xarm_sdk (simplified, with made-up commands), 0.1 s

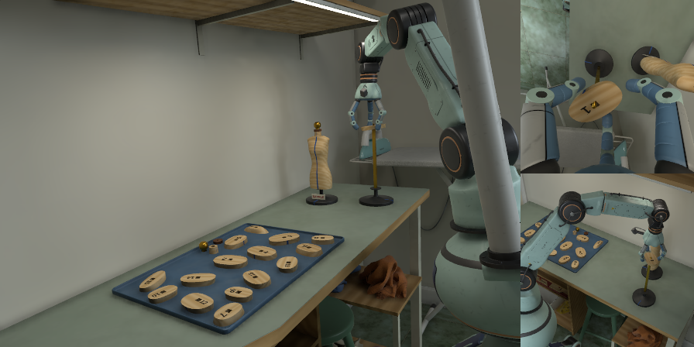R 366 -410 285, 5 5 -100, 95 -32 3, 69, tips 0 -44 147, 34 20 146, -38 22 147. Base. Camera -169 979 419, 58 -79 -19, -81 -58 -9
arm.set_servo_cartesian([366.3, -410.4, 284.7, 178.4, -3.6, 71.3])
arm.set_gripper_position(414)
arm.move_thumb(0.0, -44.2, 146.8)
arm.move_index(33.9, 19.6, 146.2)
arm.move_middle(-38.3, 22.4, 147.0)
base.move(0.0, 0.0, 0.0)

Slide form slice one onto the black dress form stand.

arm.set_servo_cartesian([367.6, -408.6, 278.7, 182.6, 4.3, 73.1])
arm.set_gripper_position(433)
arm.move_thumb(0.0, -44.9, 146.8)
arm.move_index(37.9, 21.8, 146.7)
arm.move_middle(-38.1, 22.5, 147.0)
